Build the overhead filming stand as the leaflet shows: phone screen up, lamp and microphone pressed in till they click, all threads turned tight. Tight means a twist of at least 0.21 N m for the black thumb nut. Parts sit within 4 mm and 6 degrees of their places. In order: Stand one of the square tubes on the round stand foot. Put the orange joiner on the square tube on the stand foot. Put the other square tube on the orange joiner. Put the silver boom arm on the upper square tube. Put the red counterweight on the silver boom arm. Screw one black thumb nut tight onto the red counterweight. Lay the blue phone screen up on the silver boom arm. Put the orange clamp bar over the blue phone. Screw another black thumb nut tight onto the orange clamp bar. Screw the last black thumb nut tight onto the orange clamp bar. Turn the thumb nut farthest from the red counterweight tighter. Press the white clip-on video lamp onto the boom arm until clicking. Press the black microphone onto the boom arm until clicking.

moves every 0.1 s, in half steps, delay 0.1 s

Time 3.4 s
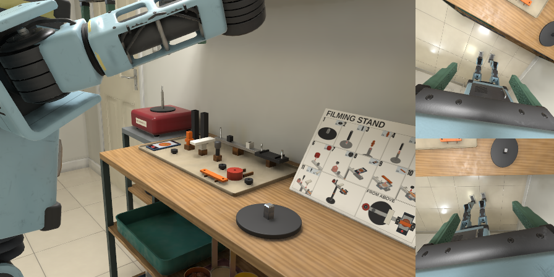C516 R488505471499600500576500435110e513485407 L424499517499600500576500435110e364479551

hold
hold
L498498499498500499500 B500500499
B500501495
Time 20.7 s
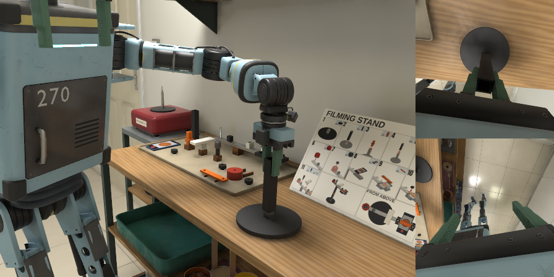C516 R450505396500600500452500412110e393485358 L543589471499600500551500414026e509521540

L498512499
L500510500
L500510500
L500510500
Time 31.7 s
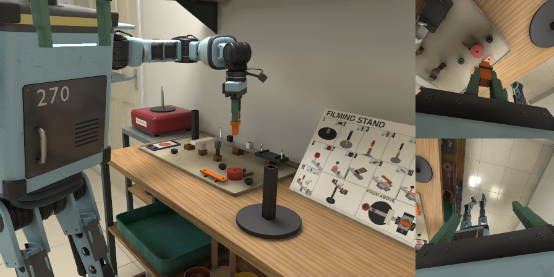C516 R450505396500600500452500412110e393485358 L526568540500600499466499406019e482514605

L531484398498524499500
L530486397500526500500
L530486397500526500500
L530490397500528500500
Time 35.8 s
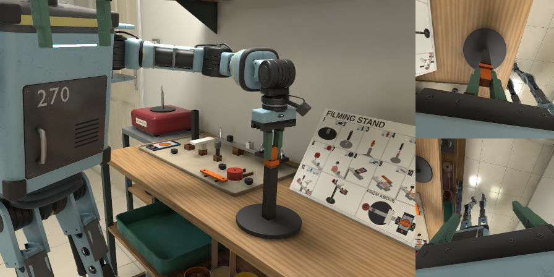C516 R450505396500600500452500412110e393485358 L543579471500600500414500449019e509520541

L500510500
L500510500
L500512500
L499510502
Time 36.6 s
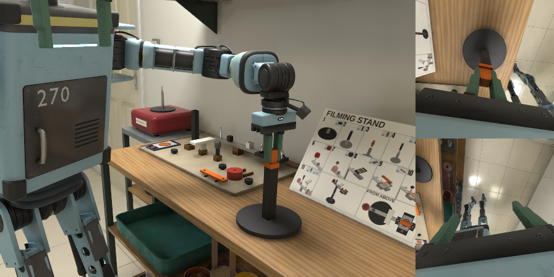C516 R450505396500600500452500412110e393486358 L543580471500600499414499449019e509521541

hold
hold
L500500500500500500517
L499500502
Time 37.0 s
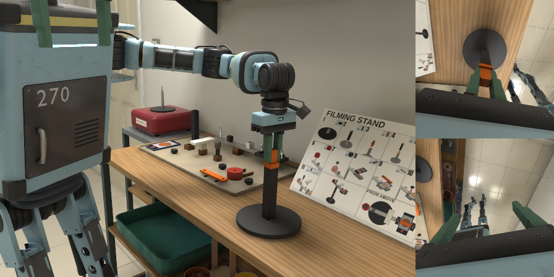C516 R450505396500600500452500412110e393485358 L543580471500600499414499449019e509521541

hold
hold
hold
L500486500
L500464500
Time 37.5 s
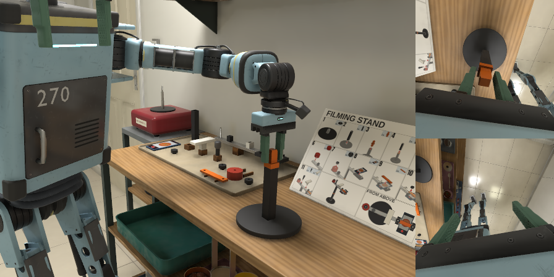C516 R450505396500600500452500412110e393485358 L543580471500600499414499449036e509521541

L500448500500498500500
L499446502502494501500
L494456518502486501500
L489466540500474500500
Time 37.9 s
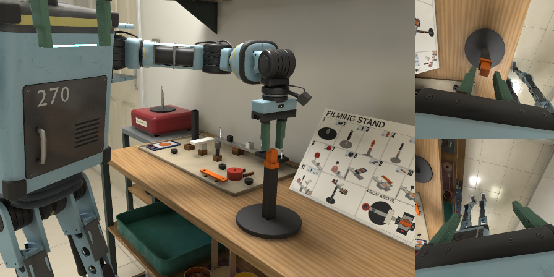C516 R450505396500600500452500412110e393485358 L543569472500600500416500446036e509516543

L483476569500466500500
L478484589500466500500e490490593
L473492602500468500500
L473496607500472500503
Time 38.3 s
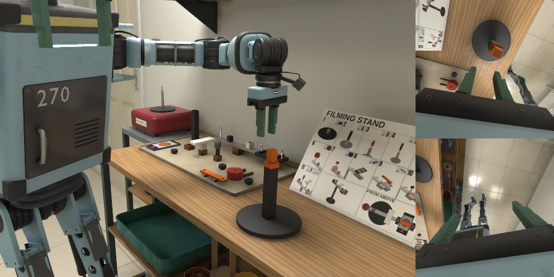C516 R450505396500600501452501412110e393485358 L540565485500600500429500430036e508515556

L473500607500474500500
L473502607502476501500
L473504607502478501500
L475504608500478500500
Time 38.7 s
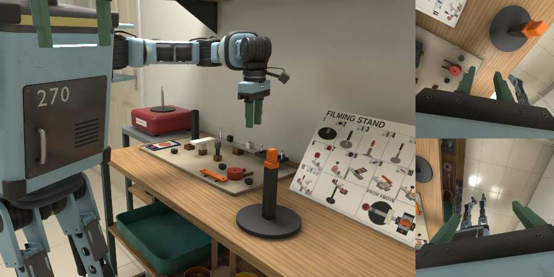C516 R450505396500600501452501412110e393485358 L534565508501600500444500417039e501515578

L476504606500478500500
L474506605501478503503
L474506605501480503500
L476506606500480500500
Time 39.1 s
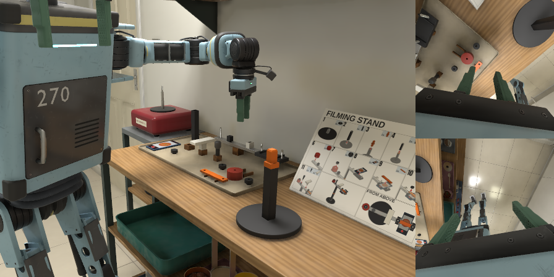C516 R450505396500600500452501412110e393485358 L529566531500600500458500409041e489515598

L475506608500478500500
L475506608502478501500
L476506606502480501500
L476506606500480500503
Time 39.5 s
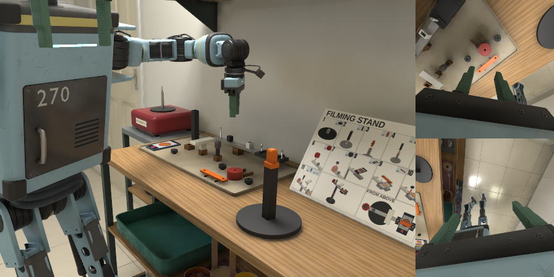C516 R450505396500600500452501412110e393485358 L524567554500600500473500404042e472512612

L476506606500478500500e419494541
L473506607500478500500e421496533
L476506606500480500500
L475510608502478501500
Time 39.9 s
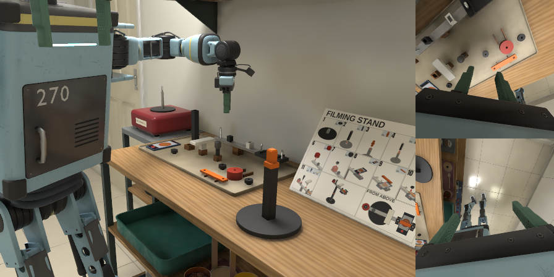C516 R450505396500600500452501412110e393486358 L518568580500600500491500400045e451510623

L476504606502478501500
L473506607500478500500
L473508607500478500500e444498509
L471508606500476500500e450502506
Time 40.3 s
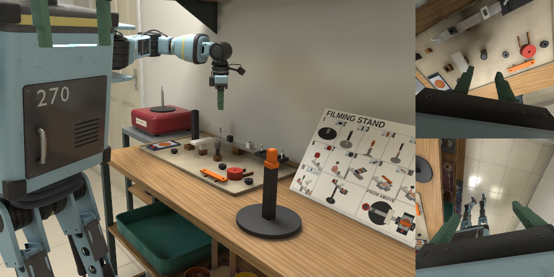C516 R450505396500600500452501412110e393485358 L513570603500600500507500400045e437508626

L472508604500476500500e456500504
L472510604502478501500e461498503
L470510603502478501500e468500503
L468512604502476501500
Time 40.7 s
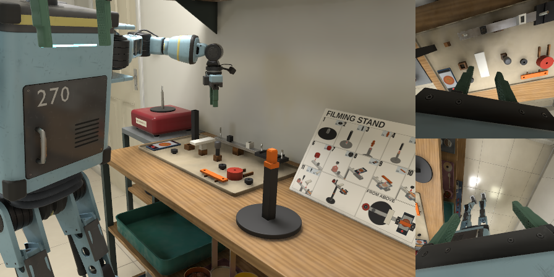C516 R450505396500600500452501412110e393485358 L507572626500600500524500403045e429508627

L466512603500474500500
L464514602501476498500
L461516600501476498500
L458516600502476501500
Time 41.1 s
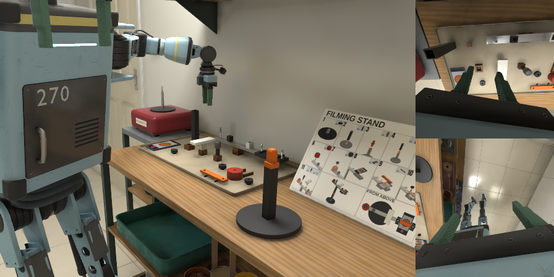C516 R450505396500600500452501412110e393485358 L501574645500600500540500408045e426508627

L458516596502476501500
L460518585500478500500e504518500
L462518573500482500500
L467516562502486501500
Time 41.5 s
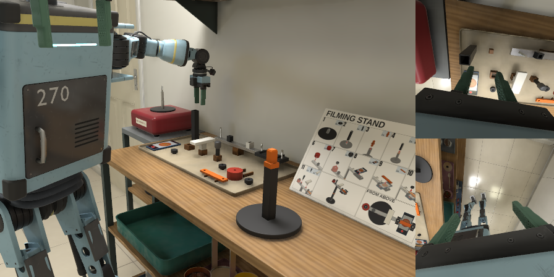C516 R450505396500600500452501412110e393485358 L492578666500600500555500417045e426510627

L479510541503490499500
L492504518
hold
hold
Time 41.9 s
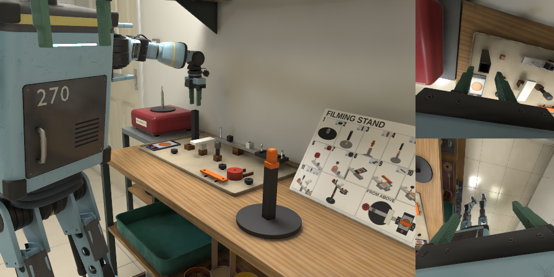C516 R450505396500600500452500412110e393485358 L487580675500600501561500421045e428512627

L500504500
L500520500499498502500
L501536498497496501500
L501538498
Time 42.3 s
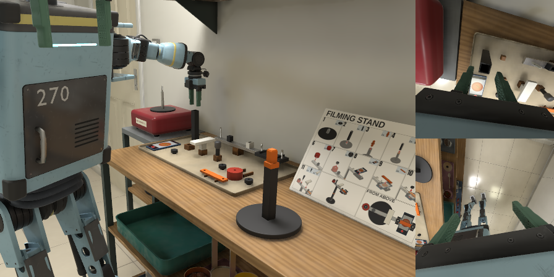C516 R450505396500600500452501412110e393485358 L487582675500600501562501421045e428513627

L500532500
L500528500
L501528498
L500528500
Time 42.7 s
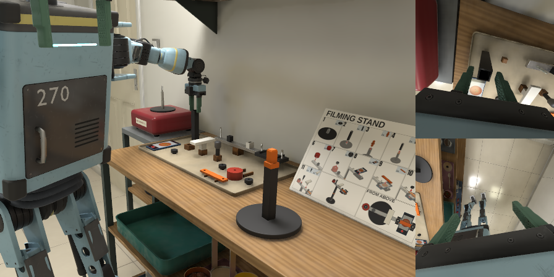C516 R450505396500600500452500412110e393485358 L487589675500600500563500422045e430516627

L500528500
L500528500
L500526500
L500516500
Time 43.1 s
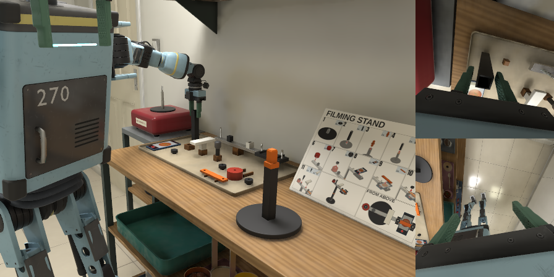C516 R450505396500600500452500412110e393485358 L487595675500600500563500422045e431519626

hold
hold
hold
L500500500500500500460
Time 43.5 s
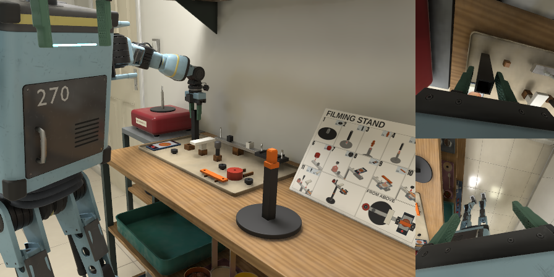C516 R450505396500600500452500412110e393485358 L487597675500600500563500422045e432520626

L500500500500500500460
L500500500500500500465
hold
L500488500
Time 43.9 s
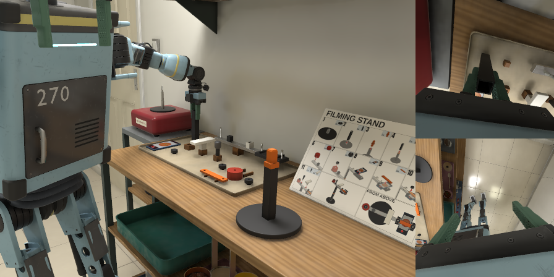C516 R450505396500600500452500412110e393485358 L487597675500600500563500422026e432520626

L500466500
L500450500500502500500
L498444499500506500500
L506448485500516500500
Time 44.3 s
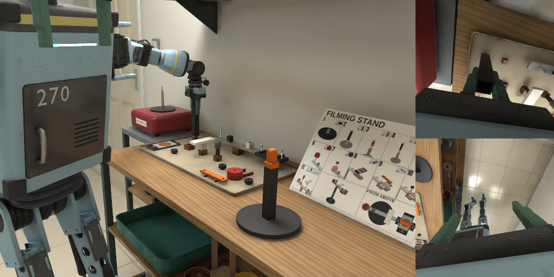C516 R450505396500600500452500412110e393485358 L488590675500600500562500421026e430517627

L518454464500526500500
L530458441500532500500
L535460423500532500500
L539464409500530500500
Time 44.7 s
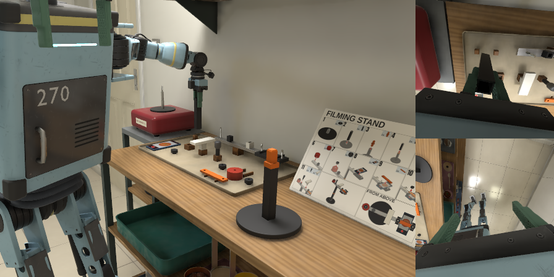C516 R450505396500600500452500412110e393485358 L492580666500600500545500411026e426512627

L541468406499528502500
L539470405499526502500e503494499
L540472403498524499500
L538472402498522499500
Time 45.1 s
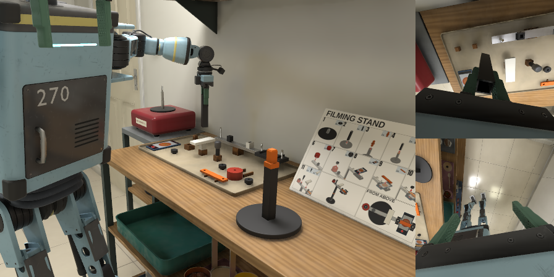C516 R450505396500600500452500412110e393485358 L500573645499600501526501403026e425508627

L538472402500520500500
L537472401500520500500
L537472401497520501500e533504498
R500500500 L534472402497520501500e539506497
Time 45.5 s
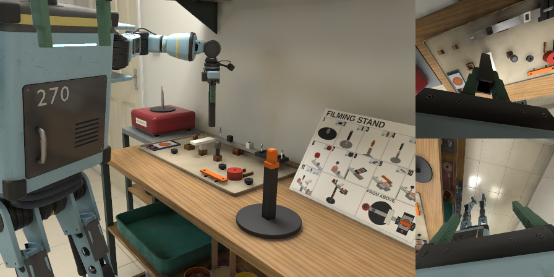C516 R450505396500600500452500412110e393485358 L508567624500600500511501401026e429507626

L535474400500520500500e544504496
L532474401500520500500e550504494
L532472401500518500500
L530472400500518500500
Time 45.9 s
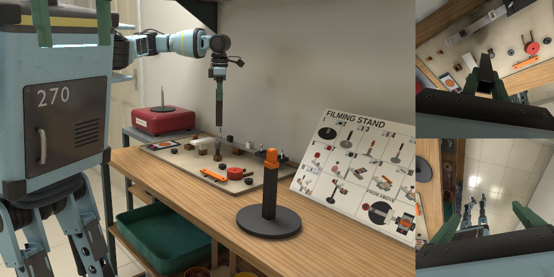C516 R450504396500600500452500412110e393485358 L515561602500600500496500400026e439508625

L530474400500520500500
L530472400498520499500
L529472399497520501500
L527472398500518500500
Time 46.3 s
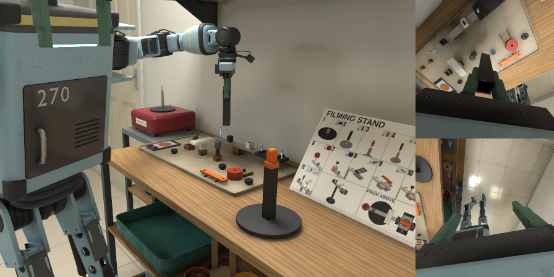C516 R450505396500600500452500412110e393485358 L521556580500600500481500402026e453509622

L527472398500518500500
L527472398500520500500
L526472399500520500500
L526472399500520500500
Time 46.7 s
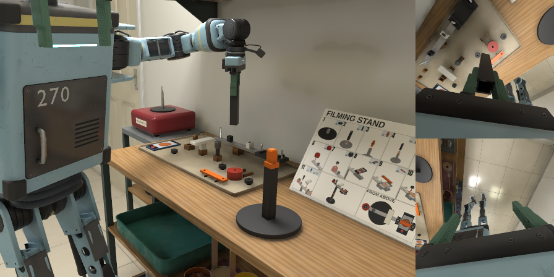C516 R450505396500600500452500412110e393485358 L526550558499600500467500405026e471511614

L525472397498520499500e577498436
L523474396498520499500
L522474397500520500500
L522476397500520500500
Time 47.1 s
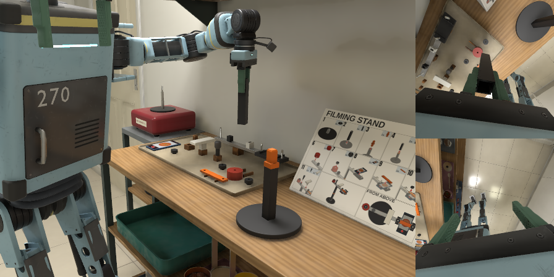C516 R450505396500600500452500412110e393486358 L531544536499600500454500411026e487511600

L523476396500522500500
L523480396498522499500e550482413
L523482396498522499500e540468415
L522484395498524499500e534460413
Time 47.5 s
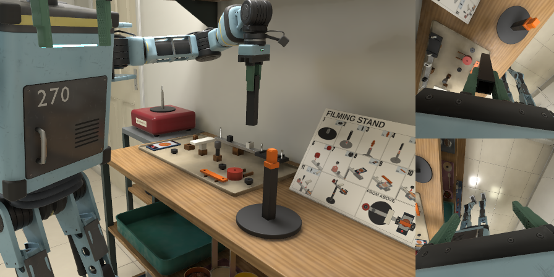C516 R450505396500600500452500412110e393485358 L536539514499600500440500420026e500509581

L522488395500524500500e531468407
L523492396500524500500e527480402
L524496394498526499500
L522504397498526499500
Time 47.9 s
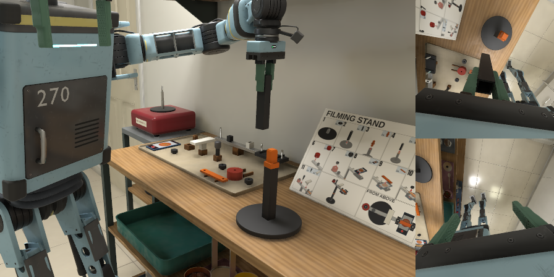C516 R450505396500600500452500412110e393485358 L540537491499600500426499432026e507502561

L520510405500524500500
L520514417501522498500
L517518431501518498500
L511516453498512499500
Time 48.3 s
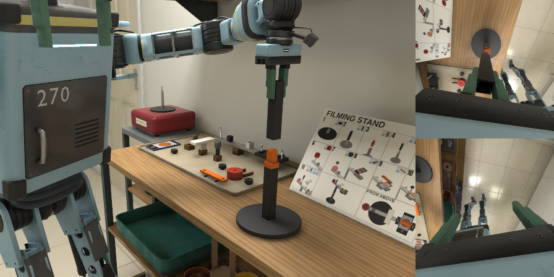C516 R450505396500600500452500412110e393485358 L545539471499600501416500446026e508502539

L507508481498506499500
hold
hold
hold
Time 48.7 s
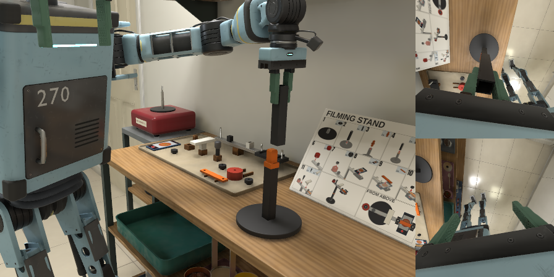C516 R450505396500600500452500412110e393485358 L546540467500600500414500450026e508502533

L493504512
L486508524500498500500
L486514524
L491518516
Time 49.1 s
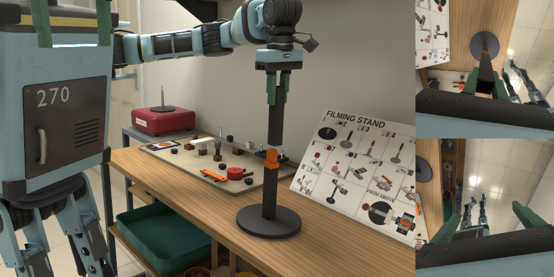C516 R450505396500600500452501412110e393485358 L544542470500600500414500449026e509503537

L497514505
hold
hold
hold
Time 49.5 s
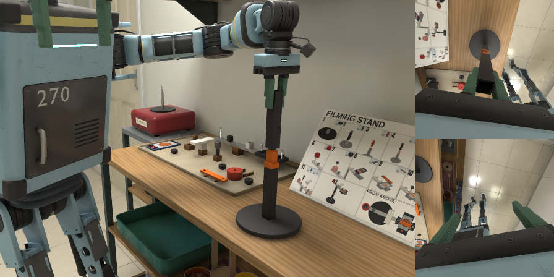C516 R450505396500600500452501412110e393485358 L543544471500600500414500449026e509505539

hold
L500502500
L500504500499498502500
L499508502
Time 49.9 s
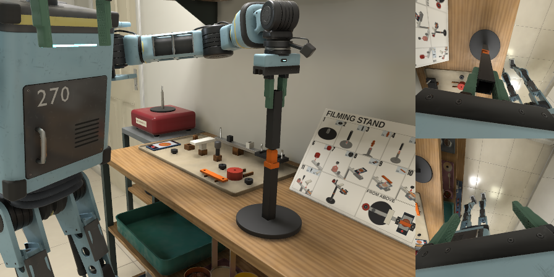C516 R450505396500600500452500412110e393485358 L543544471500600500414500449026e509505539

L499508502
L500510500
L500510500e500496500
L500510500
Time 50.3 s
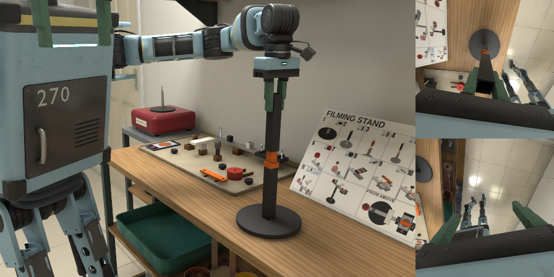C516 R450505396500600500452500412110e393485358 L543547472499600499415499448026e509506540

L500508500
L500512500
L500510500
L500510500
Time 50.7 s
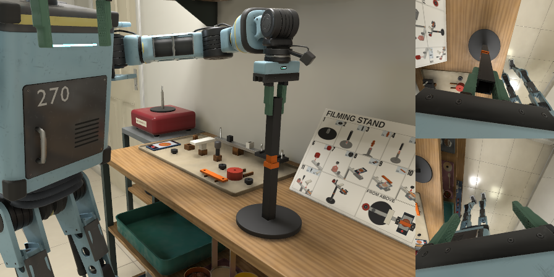C516 R450505396500600500452500412110e393485358 L543549471499600499415499448026e509506540

L500510500
L500510500
L500510500
L500510500
